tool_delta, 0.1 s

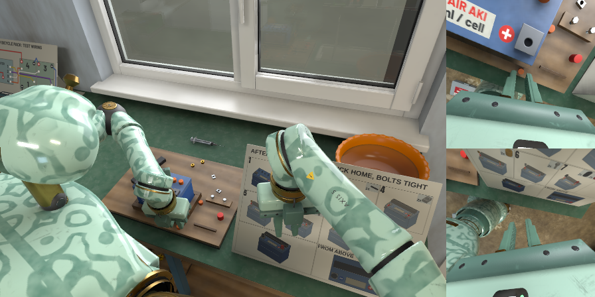R 86 544 367, 1 100 0, 100 -1 4, 21. L -187 719 520, 5 98 20, 98 0 -22, 19. Base. Camera 772, -5 66 75, 100 8 0

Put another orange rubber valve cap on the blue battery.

R500500500 L500500515500500500500 B500500500
